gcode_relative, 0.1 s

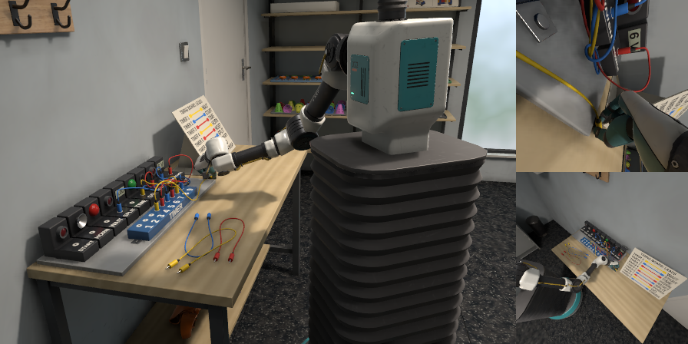R 350 -667 734, -42 -49 -77, 76 -65 0, 1, tips 15 36 124, 16 59 126, 7 44 71, -10 40 62, -21 39 56. Base. Camera 577 883 1307, -25 -91 -34, -96 27 -3

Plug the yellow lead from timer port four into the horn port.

G91 G1 X0.0 Y0.0 Z0.0 A0.0 B0.0 C0.0 S0.0
M100 (middle) 0.0 0.1 -1.0
M100 (ring) 0.1 0.4 -2.1
M100 (little) -0.6 0.1 -1.0
